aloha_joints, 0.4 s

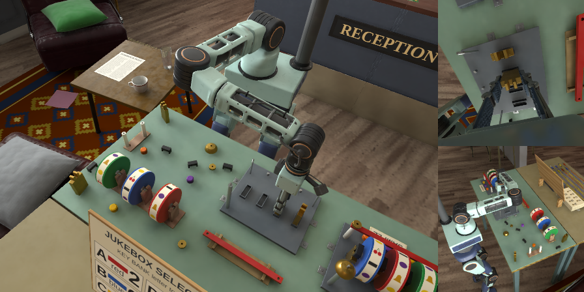R joints 17 84 85 104 -84 83 1, 433 276 76, -2 1 -100, 100 -8 -2, 45. Torso joints 424. Base. Camera 941 279 855, -59 -27 -76, -46 88 5
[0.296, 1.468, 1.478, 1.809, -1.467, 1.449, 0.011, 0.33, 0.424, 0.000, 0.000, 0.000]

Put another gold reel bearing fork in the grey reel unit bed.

[0.296, 1.464, 1.467, 1.832, -1.492, 1.437, 0.035, 0.26, 0.424, 0.000, 0.000, 0.000]
